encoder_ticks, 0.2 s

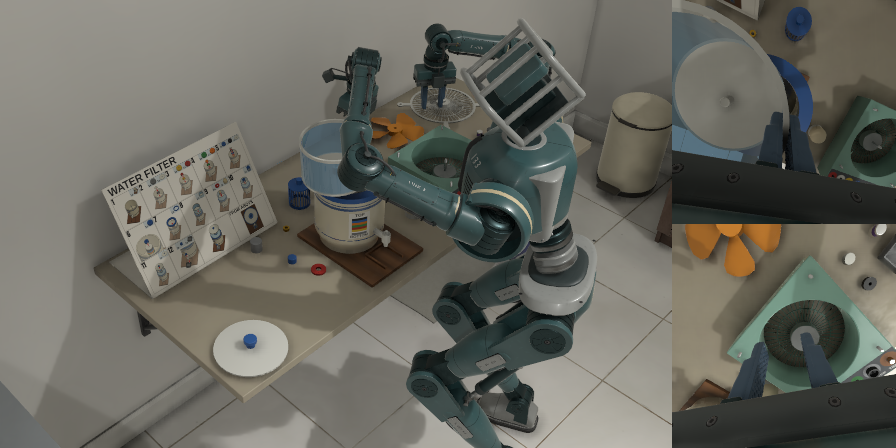R joints 109 87 -92 118 -81 105 -88, 339 -398 927, 0 0 -100, -87 -50 -1, 37. L joints 110 9 -78 81 99 -102 60, 457 -27 1046, 17 -5 -98, -25 -97 1, 5. Torso joints 269. Base. Camera -133 1730 2297, 26 -72 -64, -94 -34 0
3290,3039,1005,3395,1130,3237,1052,37,3303,2149,1161,2971,3175,888,2734,5,269,0,0,2048

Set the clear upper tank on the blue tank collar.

3290,3040,1005,3396,1130,3237,1053,37,3302,2096,1162,2974,3173,896,2787,5,269,0,0,2048
